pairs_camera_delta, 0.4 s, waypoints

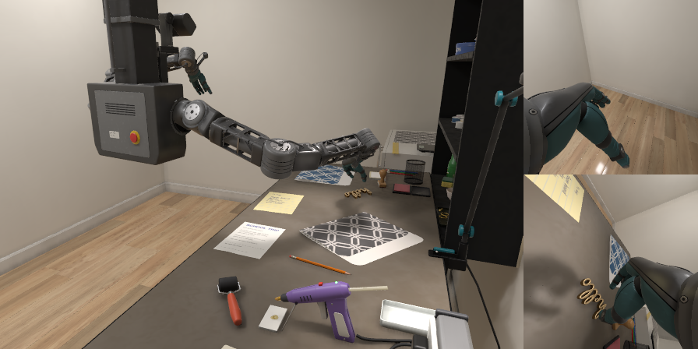R 377 11 1451, 46 70 54, -58 -23 78, 30, tips 15 16 125, 15 78 126, 6 44 74, -10 41 66. L -275 -418 1853, 48 76 44, 39 26 -88, 96, tips 15 12 123, 21 -106 124, 4 -106 125, -13 -107 122. Base. Camera 514, 0 -96 -29

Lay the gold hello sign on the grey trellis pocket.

R: position x=+13 y=-16 z=+53 rotation rx=+0.4 ry=-0.6 rz=-0.4 grip=-1 thumb thumb_x=+0 thumb_y=+0 thumb_z=+0 index index_x=+0 index_y=+0 index_z=+0 middle middle_x=+0 middle_y=+0 middle_z=+0 ring ring_x=+0 ring_y=+0 ring_z=+0 | L: position x=+0 y=+0 z=+0 | base forward=+0 left=+0 turn_left=+0.0
